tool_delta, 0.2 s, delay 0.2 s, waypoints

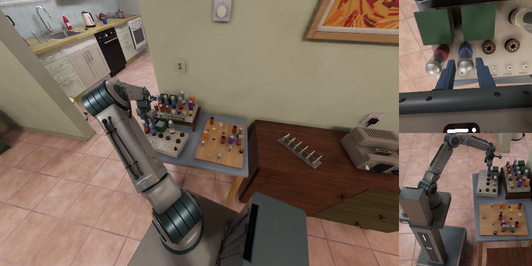R -310 633 663, 0 100 0, 94 0 -35, 34. Base. Head -67 47. Camera 772, 0 73 68, 100 0 0

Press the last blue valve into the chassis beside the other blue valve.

R510527442500500501500 B500500500 E500500
